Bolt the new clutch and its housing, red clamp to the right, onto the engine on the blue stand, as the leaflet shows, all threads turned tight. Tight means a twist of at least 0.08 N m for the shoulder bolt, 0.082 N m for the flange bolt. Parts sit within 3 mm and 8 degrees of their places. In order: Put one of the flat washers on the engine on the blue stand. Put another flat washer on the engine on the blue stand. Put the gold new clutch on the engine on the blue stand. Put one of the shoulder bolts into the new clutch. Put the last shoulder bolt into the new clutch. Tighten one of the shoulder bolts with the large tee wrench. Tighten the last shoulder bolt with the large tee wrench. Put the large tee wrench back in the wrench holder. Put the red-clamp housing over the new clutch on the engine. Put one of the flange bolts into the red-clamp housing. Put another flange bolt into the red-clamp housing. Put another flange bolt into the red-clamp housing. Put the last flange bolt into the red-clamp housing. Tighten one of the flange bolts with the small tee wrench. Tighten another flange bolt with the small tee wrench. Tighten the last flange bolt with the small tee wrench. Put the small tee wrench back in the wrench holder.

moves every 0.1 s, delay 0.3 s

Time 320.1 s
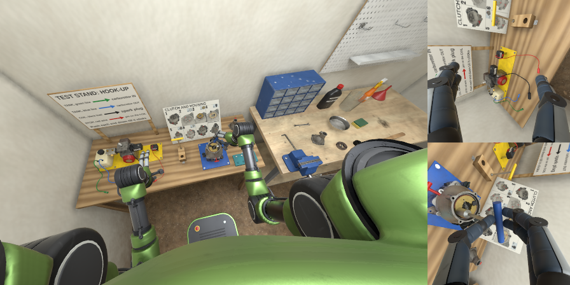C558 R503682372431559542449419530011t500485646i512513647m488514647e547655271 L416671323479564573518576438126t500575645i512426647m488426647e447654216 E488558

R492501499500547500500t500525486
R491500500500558501500i500478489m500478489
R491500502500565501500
R492500504500567501500
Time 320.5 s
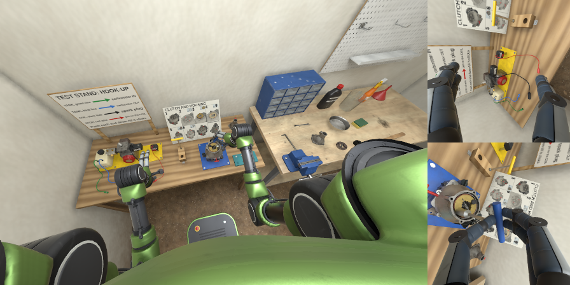C558 R502682373441559555456419540008t500488644i512512646m488513646e547656266 L416671323479564573518576438126t500575645i512426647m488426647e447654216 E488558

R493500506500568500500
R495500507500569500500
R496500508500570500500
R498500509500571501500
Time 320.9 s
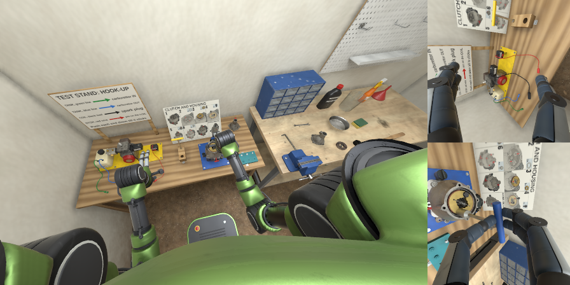C558 R501682375494559581495419559008t500488644i512512646m488513646e543655269 L416671323479564574518577438126t500575645i512426647m488426647e447654217 E488558

R501500509500571501500
R503499509500571501500
R506499508500571501500
R507499507500571501500
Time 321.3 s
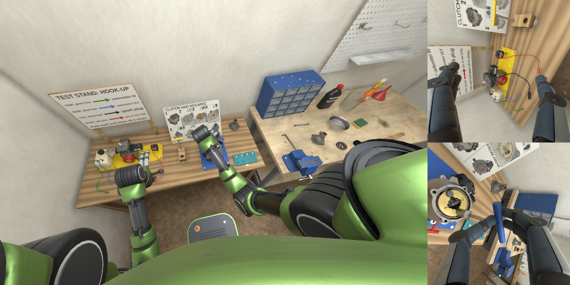C558 R501683377548559565535419547008t500488644i512512646m488513646e532651282 L416671323479564573518576438126t500575645i512426647m488426647e447654216 E488558

R510499506501571500500
R510499504501569500500t500519491i500483493m500480491
R509499501501554501500t500507497i500494498m500491497
R507499499501535501500t500499500i500501501m500499500
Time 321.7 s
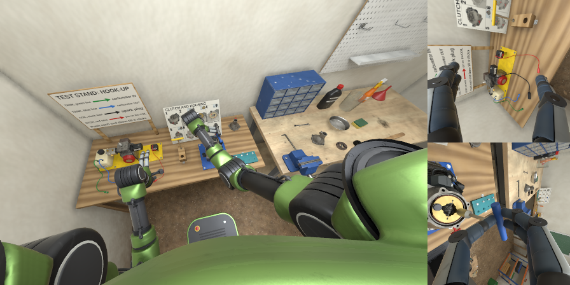C558 R503683379581559500559419500008t500488644i512511645m488514647e516632310 L416671323479564573518576438126t500575645i512426647m488426647e447654216 E488558

R505499498501518501500t500498500i500502500m500501500
Rt500497500i500504500m500502500
Rm500503499
R500499499t500498500
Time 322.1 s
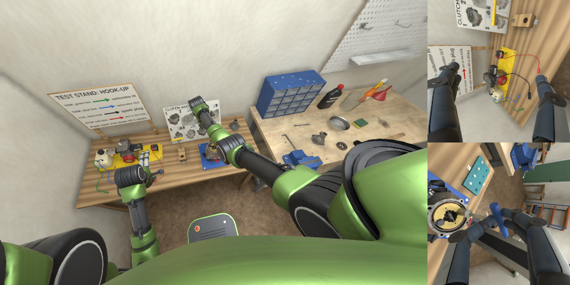C558 R505682378569559457550419469010t500487644i512511646m488515647e516622321 L416671323479564573518576438126t500575645i512426647m488426647e447654215 E488558

R498496501
R496492503500498500500
R494484503500494500500
R492477501500487500500
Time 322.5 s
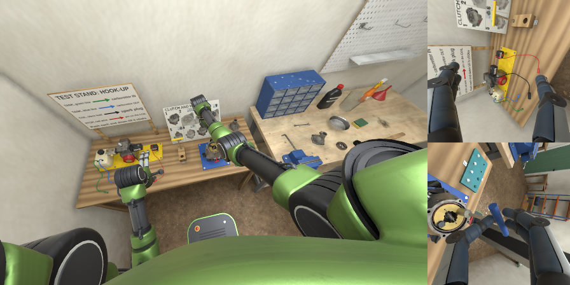C558 R505682379565559453548419465017t500483644i512515646m488518646e516621323 L416671323479564574518576438126t500575645i512426647m488426647e447654215 E488558

R491477498500472500500i500502500
R490482493500458500500i500503500
R491490489500444500500t500498501
R492495486500436499500i500502500
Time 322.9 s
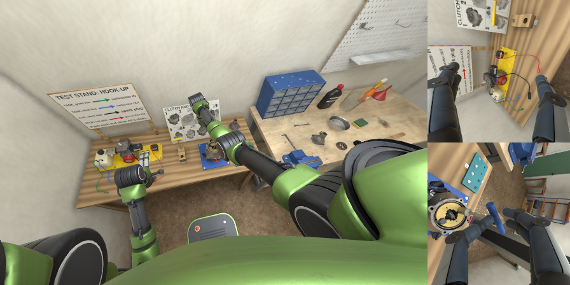C558 R503677380569559459551419470017t500483644i512515646m488519646e514622320 L416671323479564573518576438126t500575645i512426647m488426647e447654215 E488558

R495498484500431499500t500498501
R498499483500430499500
R502500482500429499500t500499500
R505500483500429499500
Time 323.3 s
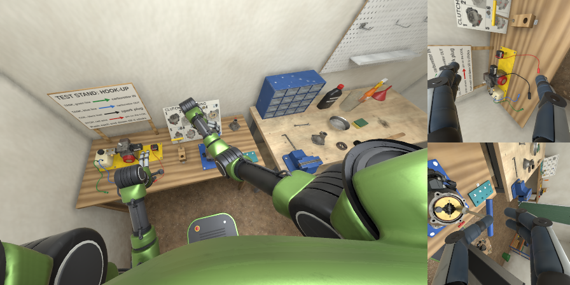C558 R500674378580560509559420506020t500481645i512518646m488519646e518639301 L416671323479564574518576438126t500575645i512426647m488426647e448654215 E488558

R508500484500429499500
R510500486501430499500
R512499488501431499500
R513499490501432499500
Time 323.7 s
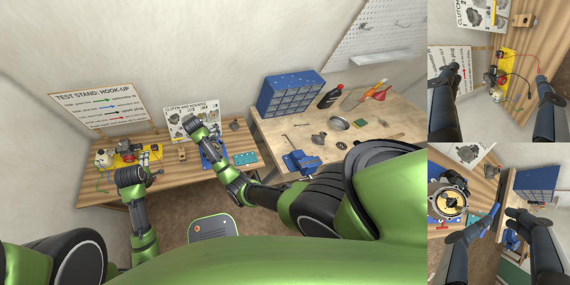C558 R500674375554560560540420544021t500480645i512518646m488519646e529650284 L416671323479564574518576438126t500575645i512426647m488426647e447654216 E488558

R514499493501432500500
R514499496501433500500
R513499498501440500500
R511499499501451500500
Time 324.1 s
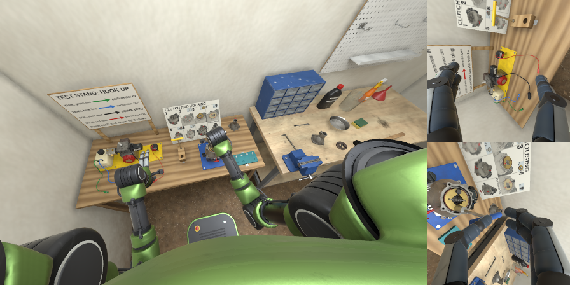C558 R502674372486559579490419558022t500480645i512518646m488519646e546656265 L416671323479564574518577438126t500575645i512426647m488426647e447654216 E488558

R507499500501467500500
hold
hold
hold
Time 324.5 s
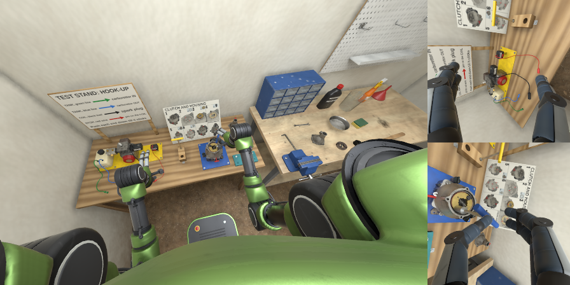C558 R505674371442559557458419541022t500480645i512518646m488519646e547655267 L416671323479564574518576438126t500575645i512426647m488426647e447654216 E488558

hold
hold
R503507500500488499500
R504514502500477499500
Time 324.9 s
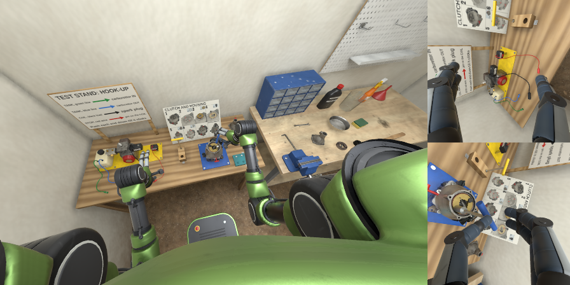C558 R505674371434558548453419534022t500480645i512518646m488519646e547655269 L416671323479564573518576438126t500575645i512426647m488426647e447654216 E488558

R504519504499471499500
R501520505499473500500
R498516503500481500500
R495512501t500504500i500497500m500496500
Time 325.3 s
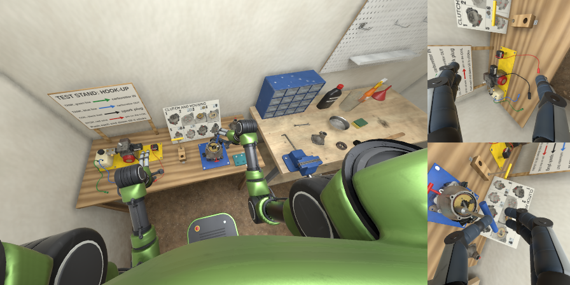C558 R506676371430559540449419529022t500480645i512518646m488519646e547655272 L416671323479564574518577438126t500575645i512426647m488426647e447654216 E488558

Ri500496500
Rt500504500i500496500m500496500
R499500499t500504500i500496500m500495500
Rt500504500i500496500
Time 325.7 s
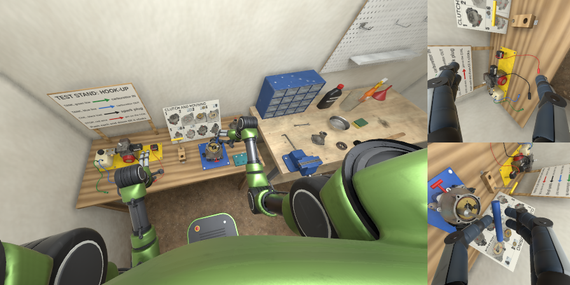C558 R505682372422559521443419515021t500481645i512518646m488518646e547653278 L416671323479564573518576438126t500575645i512426647m488426647e447654215 E488558

Rt500505500i500496500m500495500
Rt500505498i500496499m500496499
Rt500514493i500488495m500488495
Rt500523486i500480490m500480490
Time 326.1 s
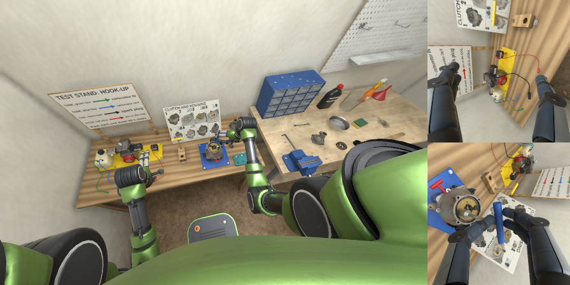C558 R504682372422559521443419515012t500485646i512514647m488514647e547653279 L416671323479564574518577438126t500575645i512426647m488426647e447654216 E488558

Rt500525485i500479489m500479489
Rt500525486i500479490m500478490
Rm500479490
hold
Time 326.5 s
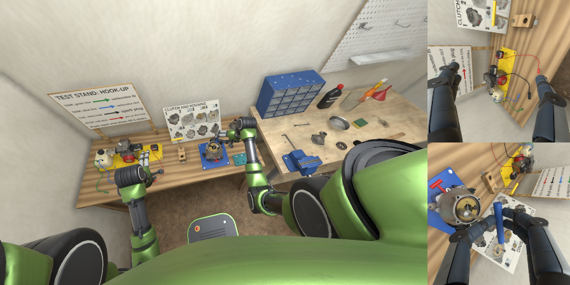C558 R504682372422559521443419515008t500488644i512513646m488513646e547653279 L416671323479564573518576438126t500575645i512426647m488426647e447654216 E488558

hold
R500499498500502500500
R499499498500508500500
R498499497500516500500
R497499497500521500500
R497499497500521500500
R498499498500515500500
R499499499500508500500
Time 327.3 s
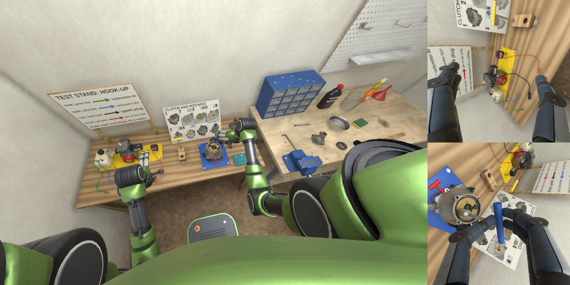C558 R504683372424559527444419520008t500488644i512513646m488513646e547654276 L416671323479564573518576438126t500575645i512426647m488426647e447654216 E488558

hold
hold
hold
hold
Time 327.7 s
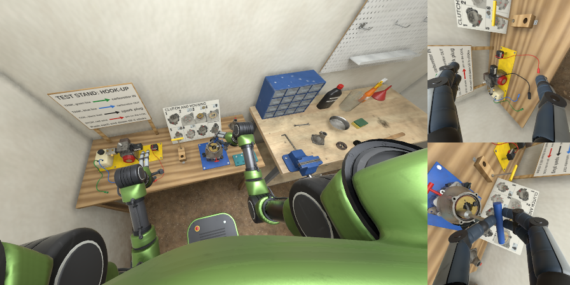C558 R503683372431559541449419530008t500488644i512512646m488512646e547655271 L416671323479564574518576438126t500575645i512426647m488426647e447654216 E488558

hold
hold
R500499498
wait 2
R499499497500510500500t500524487i500479490m500478489
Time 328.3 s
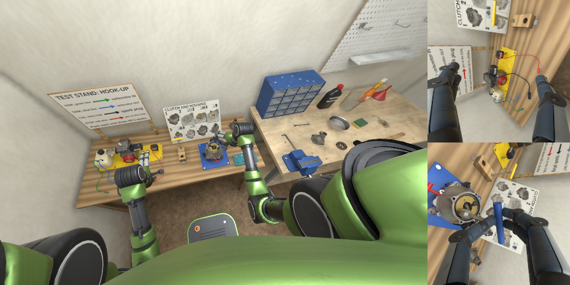C558 R503683372431559541449419530008t500488644i512512646m488512646e547655271 L416671323479564573518576438126t500575645i512426647m488426647e447654216 E488558

R498499497501521500500
R496500496501532500500
R495500497501540500500
R493500499501550501500
R492500502500558501500
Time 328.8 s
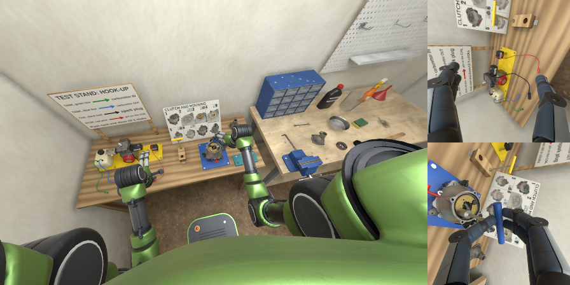C558 R503683372437559551454419537008t500488644i512512646m488512646e547655268 L416671323479564573518576438126t500575645i512426647m488426647e447654216 E488558

R491500504500564501500
R492500506500567500500
R493500508500569500500
R495500509500571500500
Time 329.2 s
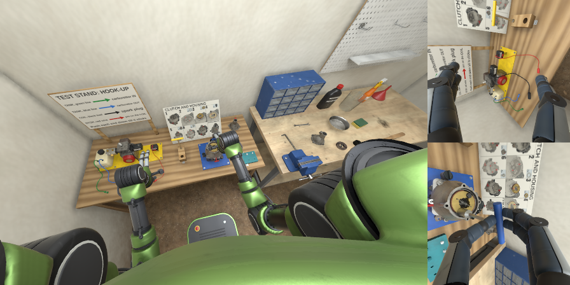C558 R501683373476559577482419556008t500488644i512512646m488513646e547656263 L416671323479564574518577438126t500575645i512426647m488426647e447654216 E488558

R497500510500572500500
R500500510500572500500
R503499509500572500500
R506499509500572501500
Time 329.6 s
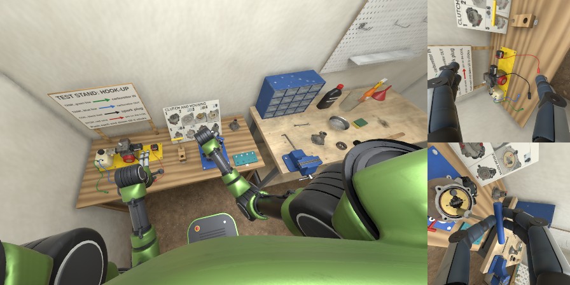C558 R501683376540558571528419551008t500488644i512513646m488513646e537653276 L416671323479564573518576438126t500575645i512426647m488426647e447654216 E488558

R508499508501572501500
R510499507501571501500
R510499504500565501500
R510499502500556501500t500519491i500483492m500482491
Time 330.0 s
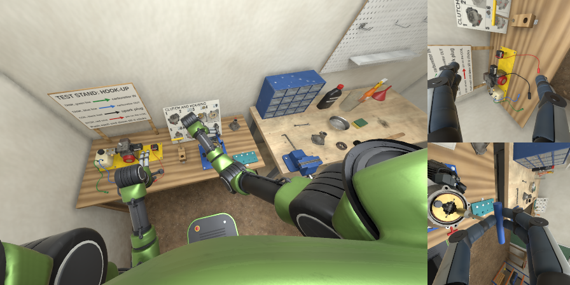C558 R503683379581558509558419507008t500488644i512513646m488513646e518637304 L416671323479564573518576438126t500575645i512426647m488426647e447654216 E488558

R507499500500538501500t500507497i500493497m500493497
Rt500499500i500501500m500501500
R502499498501507500500t500498500i500502500m500502500
Rt500497500i500503500m500503500
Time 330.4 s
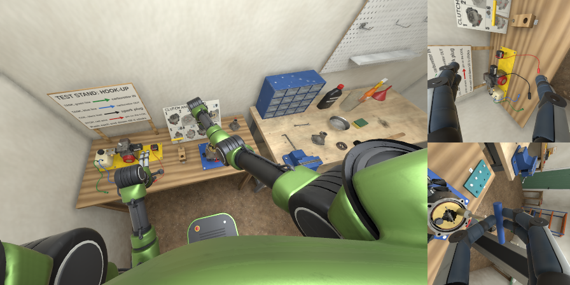C558 R505683379571558459551419472008t500488644i512513646m488513646e515624319 L416671323479564573518576438126t500575645i512426647m488426647e447654215 E488558

Rt500497500i500503500m500503500
Rm500502500
hold
Rt500499500i500501500m500501500
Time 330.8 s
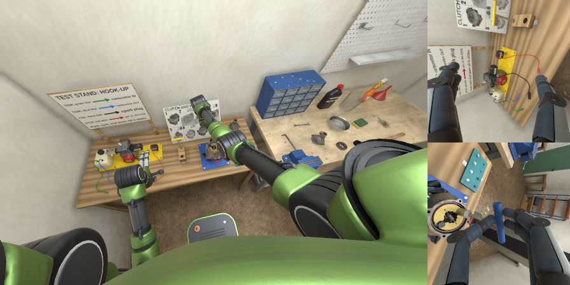C558 R505683379566558452547419466015t500484644i512516646m488516646e516620323 L416671323479564574518577438126t500575645i512426647m488426647e447654215 E488558

R501499499t500498500i500501500m500501500
Rt500498501i500501500
Rt500498501m500501500
R500498499i500501500
R497495501t500499500m500501500
R494490503500498500500t500499500
R493481503500494501500
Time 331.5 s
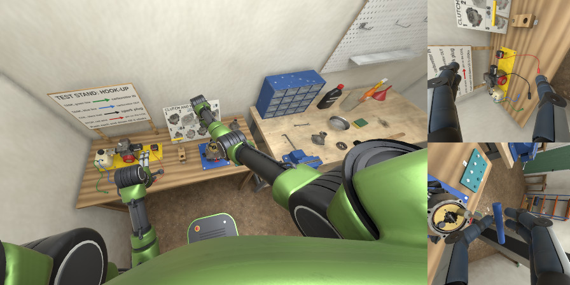C558 R505683379566558452547419466020t500481645i512518646m488518646e516620323 L416671323479564574518576438126t500575645i512426647m488426647e447654215 E488558

R494473500500488501500
R494473496500475500500
R493478492500462500500
R492486488500448500500
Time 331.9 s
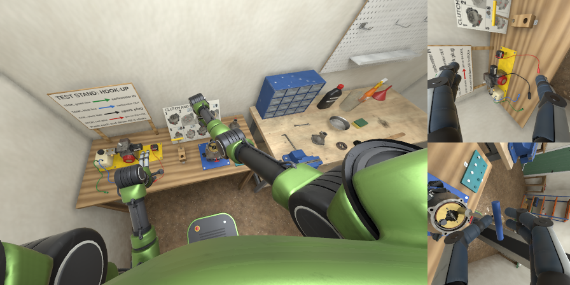C558 R503679380567559455549419468022t500480645i512519646m488519647e515620323 L416671323479564573518576438126t500575645i512426647m488426647e447654215 E488558

R492493486500437500500
R494498483500431499500
R497499482500429499500
R501500482500428499500
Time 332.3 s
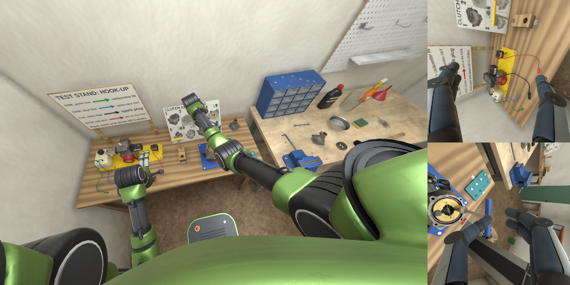C558 R502672379578559482558420487022t500480645i512519646m488519647e514629313 L416671323479564573518576438126t500575645i512426647m488426647e447654215 E488558

R505500483500428499500
R508500484500428499500
R510499485501428499500
R513499487501430500500
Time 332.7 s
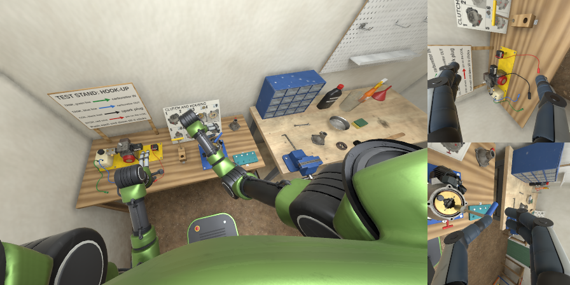C558 R500672376566560545550420533022t500480645i512519646m488519647e524646291 L416671323479564574518576438126t500575645i512426647m488426647e448654216 E488558

R513499490501431500500
R514499493501431500500
R514499496501432499500
R513499498501439500500
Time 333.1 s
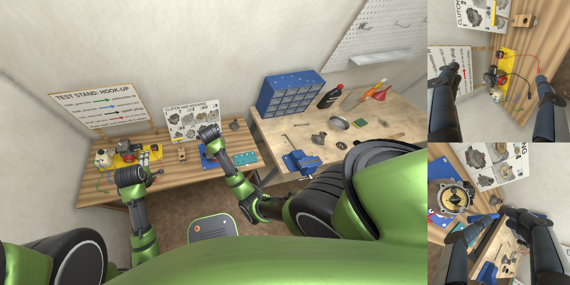C558 R501672372510559580508420559022t500480645i512519646m488519647e541655271 L416671323479564574518576438126t500575645i512426647m488426647e447654216 E488558

R511499499501450500500
R508499500501466500500
hold
hold
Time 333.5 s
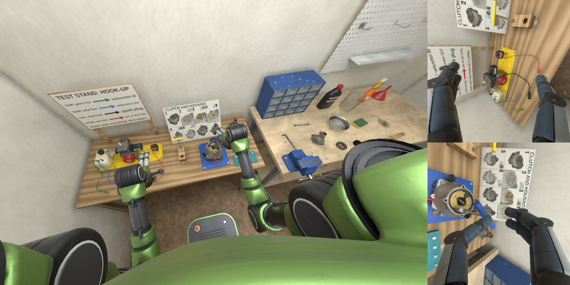C558 R504672371451559564465419547022t500480645i512519646m488519647e547656266 L416671323479564574518576438126t500575645i512426647m488426647e447654216 E488558

hold
hold
hold
hold
